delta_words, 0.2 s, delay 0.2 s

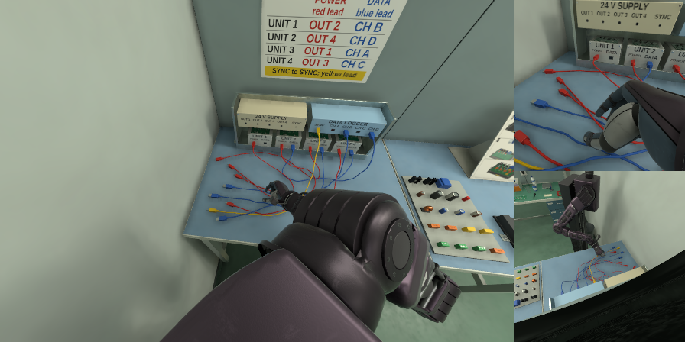R 33 590 306, -61 79 11, 18 0 98, 15, tips 13 20 104, 12 59 105, 6 36 62, -9 34 55, -18 33 50. Base. Head -45 55. Camera 1526, 0 82 57, 100 0 0

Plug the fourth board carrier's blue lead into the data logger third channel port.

R right 0 close 1t500500500i500500500m500500499l500500500 B488511620 E500500
